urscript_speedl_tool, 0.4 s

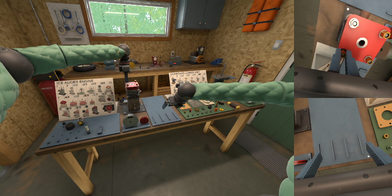R 169 392 561, -14 82 56, 97 0 25, 106. L -158 269 729, 0 100 0, 34 0 -94, 12. Base. Camera 518, 0 50 86, 100 0 0

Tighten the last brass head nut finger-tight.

speedl(in_tool([0.000, 0.000, 0.000, 0.00, 0.00, 0.00]), a=5) # right
rq_move(10) # right
speedl(in_tool([0.000, 0.000, -0.001, 0.01, 0.00, 1.55]), a=5) # left
rq_move(241) # left
set_base([0.000, 0.000, 0.000])
